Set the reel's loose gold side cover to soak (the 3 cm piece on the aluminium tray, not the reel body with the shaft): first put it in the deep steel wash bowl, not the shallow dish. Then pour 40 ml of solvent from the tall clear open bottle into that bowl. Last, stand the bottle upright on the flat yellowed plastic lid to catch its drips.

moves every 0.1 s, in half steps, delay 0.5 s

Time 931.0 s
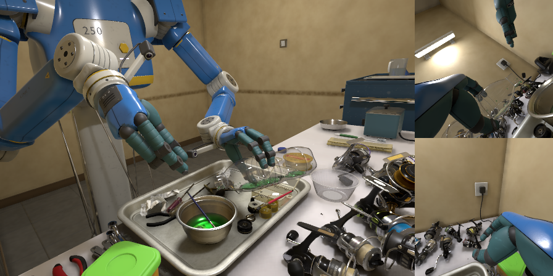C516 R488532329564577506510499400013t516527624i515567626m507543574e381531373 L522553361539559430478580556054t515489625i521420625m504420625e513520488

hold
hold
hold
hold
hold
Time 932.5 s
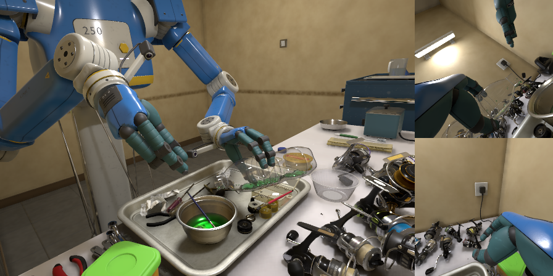C516 R488532329564577506510499400013t516527624i515567626m507543574e381531373 L522553361539559430478580556054t515489625i521420625m504420625e513520488

hold
hold
hold
hold
hold
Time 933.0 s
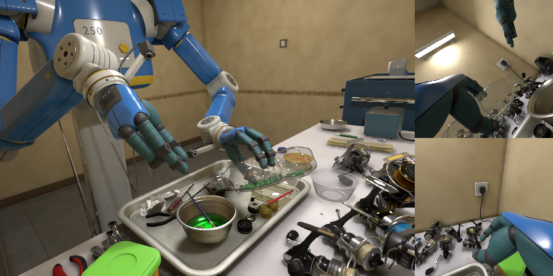C516 R488532329564577506510499400013t516527624i515567626m507543574e381531373 L522553361539559430478580556054t515489625i521420625m504420625e513520488

hold
hold
hold
hold
hold
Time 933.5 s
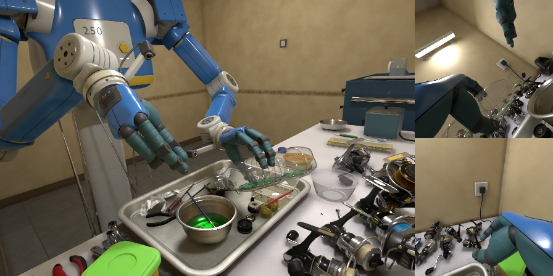C516 R488532329564577506510499400013t516527624i515567626m507543574e381531373 L522553361539559430478580556054t515489625i521420625m504420625e513520488

hold
hold
hold
hold
hold
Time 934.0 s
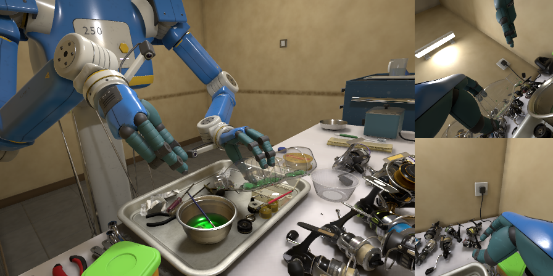C516 R488532329564577506510499400013t516527624i515567626m507543574e381531373 L522553361539559430478580556054t515489625i521420625m504420625e513520488

hold
hold
hold
hold
hold
